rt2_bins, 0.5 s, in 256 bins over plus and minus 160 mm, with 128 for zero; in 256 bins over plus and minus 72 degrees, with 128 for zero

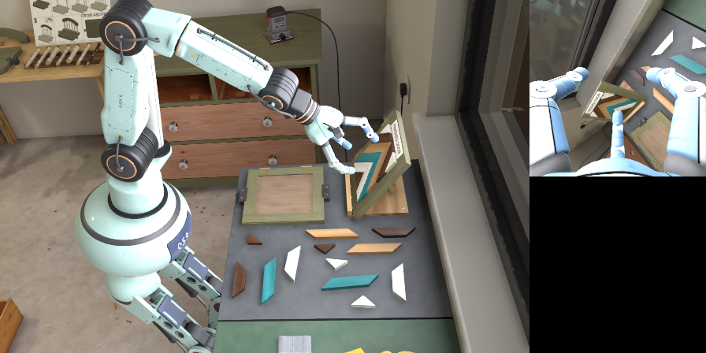R 546 89 378, 64 19 -74, -71 -20 -67, 88, tips 0 -53 147, 45 26 147, -45 26 147. Base. Camera 768 -947 1226, -31 69 -65, 94 32 -11

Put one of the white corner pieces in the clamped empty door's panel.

0 128 128 107 128 128 128 97 128 128 128 128 128 128 128 128 128 128 128 128
